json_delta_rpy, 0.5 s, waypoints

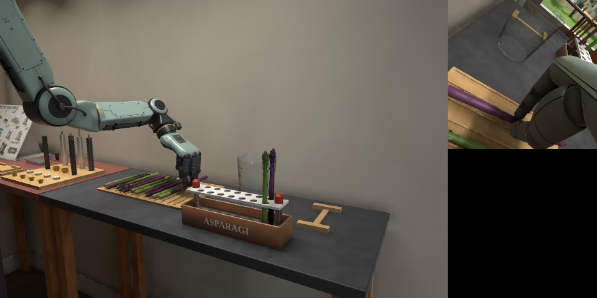R 400 -434 53, -3 -3 -100, -64 -77 4, 0, tips 19 43 149, 22 68 150, 8 54 78, -13 51 69. Base. Camera -639 -500 354, 98 -5 -18, -5 -100 0

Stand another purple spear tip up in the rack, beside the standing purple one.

{"arm": {"position": {"x": -38.9, "y": -26.2, "z": 45.8}, "rotation": {"roll": -20.4, "pitch": 18.6, "yaw": 10.7}, "thumb": {"thumb_x": 1.0, "thumb_y": 6.7, "thumb_z": -1.8}, "index": {"index_x": 0.8, "index_y": -7.2, "index_z": -2.7}, "middle": {"middle_x": 0.0, "middle_y": 0.0, "middle_z": -0.2}, "ring": {"ring_x": 0.0, "ring_y": 0.0, "ring_z": -0.1}}}
